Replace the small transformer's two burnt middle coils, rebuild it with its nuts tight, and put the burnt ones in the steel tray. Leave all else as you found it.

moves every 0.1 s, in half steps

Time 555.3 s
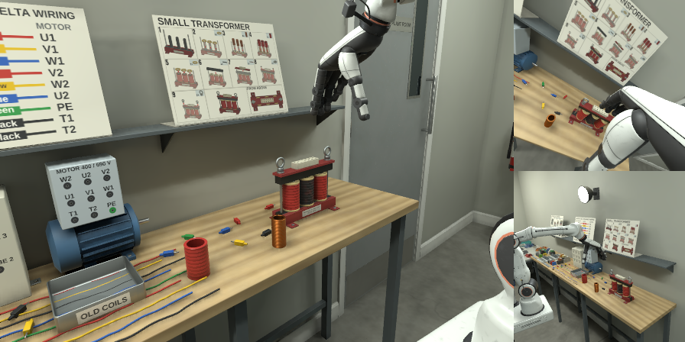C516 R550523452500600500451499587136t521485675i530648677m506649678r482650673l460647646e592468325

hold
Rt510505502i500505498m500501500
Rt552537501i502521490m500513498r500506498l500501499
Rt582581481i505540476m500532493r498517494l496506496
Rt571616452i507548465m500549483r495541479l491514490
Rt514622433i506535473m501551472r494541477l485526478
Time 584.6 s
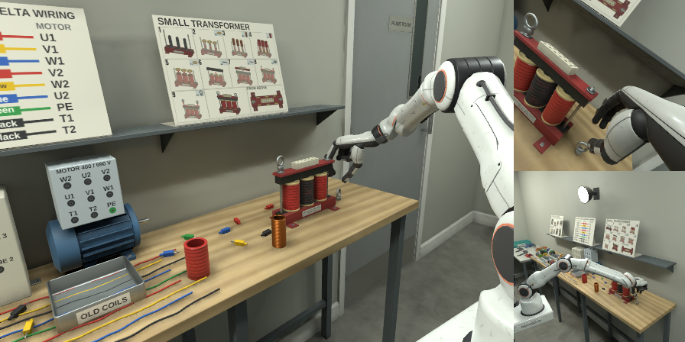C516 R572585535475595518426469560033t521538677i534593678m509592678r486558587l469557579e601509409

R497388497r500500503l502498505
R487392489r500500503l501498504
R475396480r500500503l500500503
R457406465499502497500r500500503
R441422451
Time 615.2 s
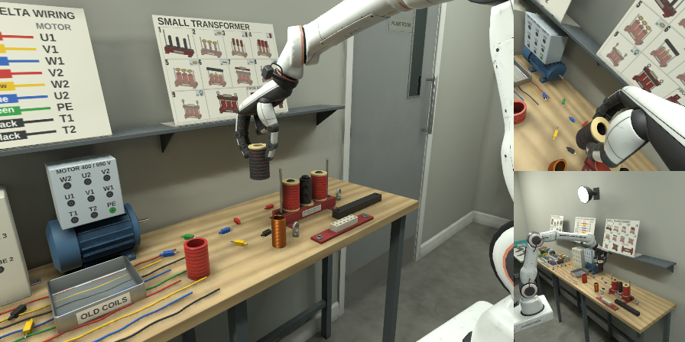C516 R498549463500600500425500566047t522530677i534598678m508598679r485561579l469559572e578471357

R415522435499490502500
R415522440499490502500
R413524441499490502500
R413526439499490502500
R413526439499490502500
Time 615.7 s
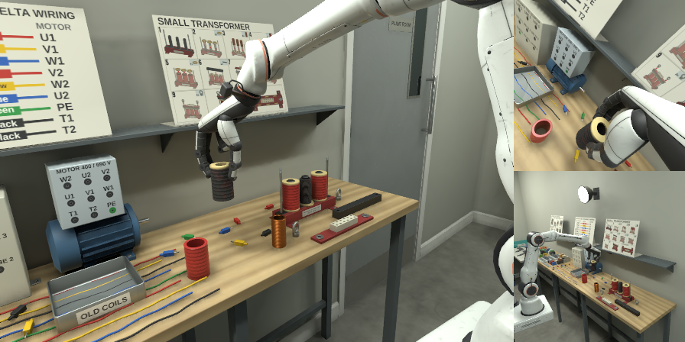C516 R473557446500600500419500559047t522530677i534598678m508598679r485561579l469559572e572472356

R413526441499490502500
R412524443499490502500
R413524441499488502500
R415526442499488502500
R413526441501490504500
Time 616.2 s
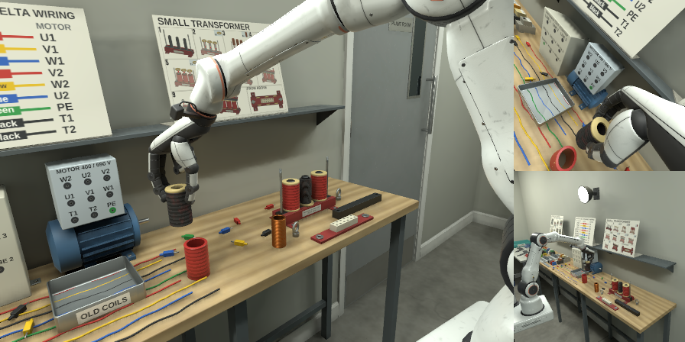C516 R449566430501600499413501550047t522530677i534598678m508598679r485561579l469559572e561475358

R414526444501490504500
R415524442499490502500
R414524444499490502500
R414524444501490503500
R420526446501492504500
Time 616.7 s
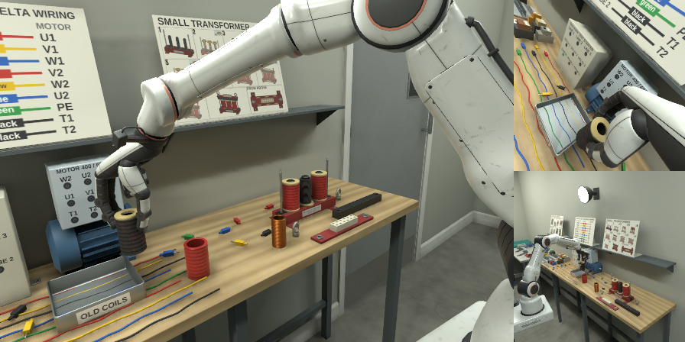C516 R424574414501600500409501541047t522530677i534598678m508598679r485561579l469559572e546483358

R430526452499492504500
R455528471
R479528486
R496516499
hold
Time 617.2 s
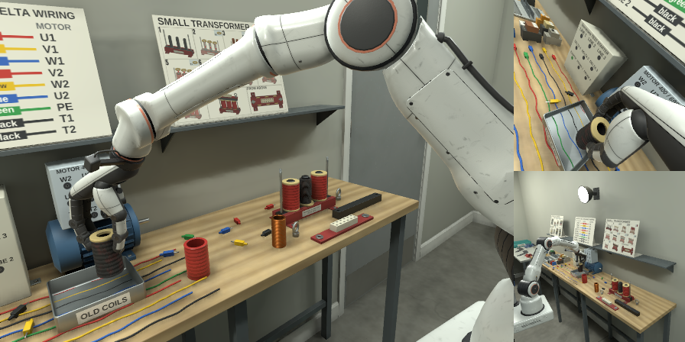C516 R415582408500600499408500539047t522530677i534598678m508598679r485561579l469559572e538488359

hold
hold
hold
R504494499500498500500
R504506499
R503524499503500499500
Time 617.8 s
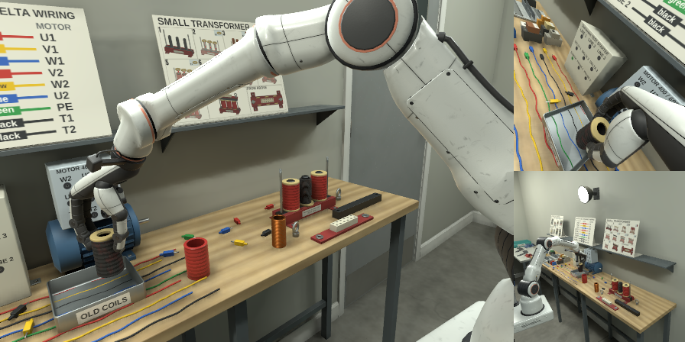C516 R415582408500600499407500538047t522530677i534598678m508598679r485561579l469559572e538488359

R503538499
R503538499500500500500
R504532499
R503524499
R503510499
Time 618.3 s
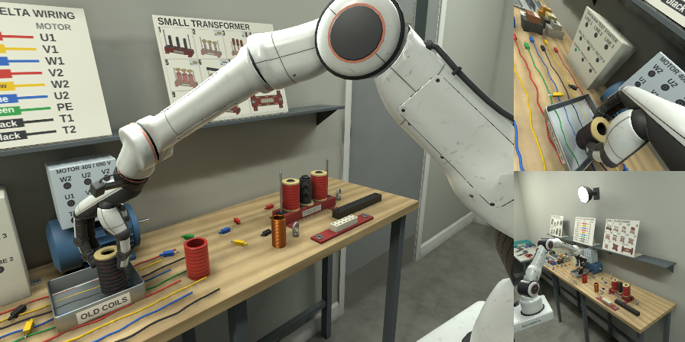C516 R415593408501600500408501538047t522530677i534598678m508598679r485561579l469559572e535491360

R503500499
hold
Rt501527494i497487497m500487496
hold
hold
hold
R504494499
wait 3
R503498499t500513498i499493499m500493498
Rt500499500i500499500m500499500
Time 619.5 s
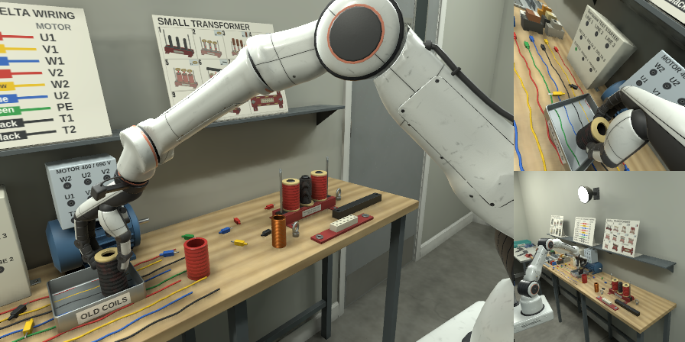C516 R416594408500600500408500538047t521530677i533599678m509598679r485561579l469559572e535491360

R504498499i500501500m500501500
R504494499t500499500i500502500m500502500
R503484499t500499500i500503500m500503500
R503474499t500498500i500503500m500503500
R503462499t500493499i500508499m500510499r500498505l501498505
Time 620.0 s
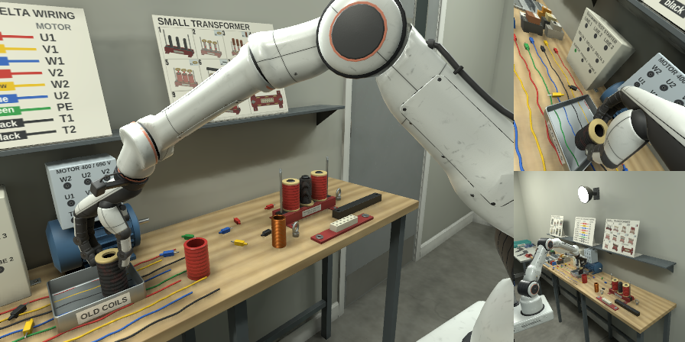C516 R416591408500600500408500538054t521526677i533602679m509602679r485561579l469559572e536490360

R508452503t500489499i500512499m500513499l500498504
R530444517500502500500t500493500r500497509l501497508
R555444535500506500500t500498500r500499506l501499505
R578456549500510500500r500500505
R589470555500510500500r500500503l501500502
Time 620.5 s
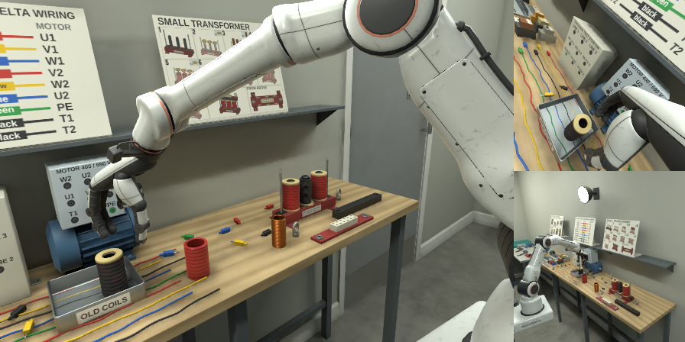C516 R426578415500600500409500542075t521518676i533614678m509615678r486558589l469556580e545483359

R594476559498510499500r500500503l501499503
R594476559499510497500r500500503l500500502
R594478557501510498500r500499502l500500503
R594478557501510498500r500499502
R594476559499510497500
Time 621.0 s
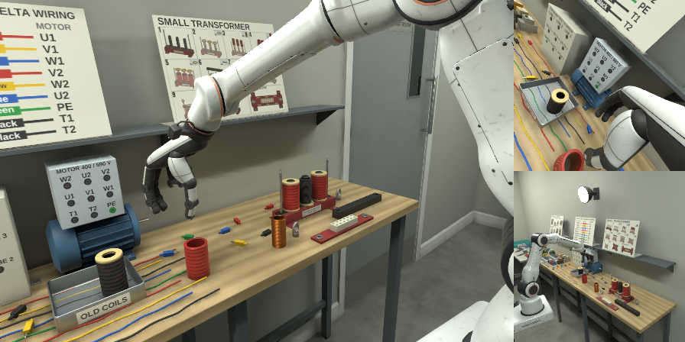C516 R451572431499600500414499551074t521518676i533614678m509615678r486557593l469555584e560476358

R594476559499510497500
R594478559501510498500
R594478559501510498500
R594478557501510498500
R595476560501512498500
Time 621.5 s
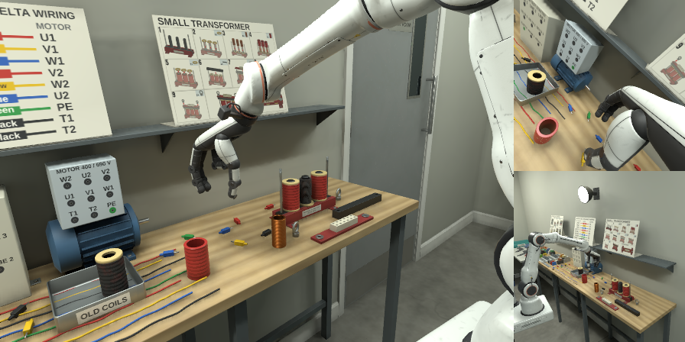C516 R476566448499600500419499559074t521518676i533614678m509615678r486557594l469555585e571473357

R594476559499510497500
R590478558499510497500
R591478560501510498500
R588482562501510498500
R586484567501510498500
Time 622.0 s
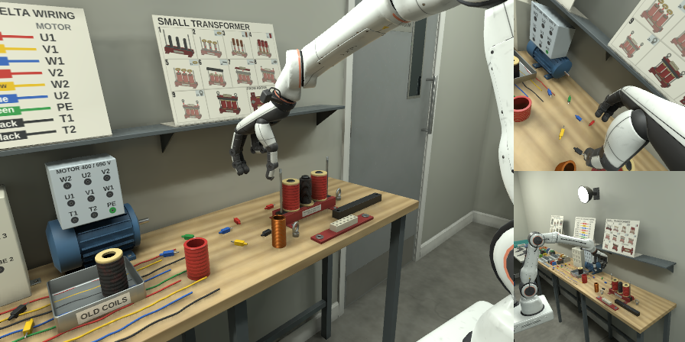C516 R500561464499600500425500566074t521518676i533614678m509615678r486557594l469555585e577472359

R584488573501512498500
R581492576501512498500
R579494577501510498500
R576496578501510498500
R573498581503510499500
